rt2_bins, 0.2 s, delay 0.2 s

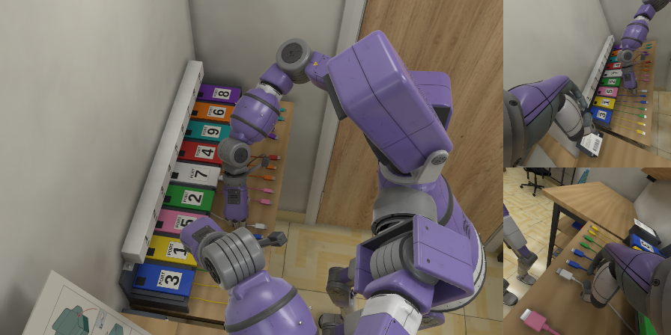R 388 -50 883, -13 -6 -99, -4 100 -5, 4, tips 18 33 106, 18 62 107, 6 43 74, -10 40 66. L 393 234 1260, 0 0 -100, -71 70 0, 4, tips 18 -33 107, 18 -61 108, 6 -43 74, -10 -40 66. Base. Camera 256 595 2078, 10 -57 -82, -98 -17 0

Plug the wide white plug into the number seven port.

0 122 125 120 128 130 128 245 128 128 128 128 128 128 128 128 128 128 128 128 128 128 128 128 128 128 243 128 128 128 128 128 128 128 128 128 128 128 128 128 128 128
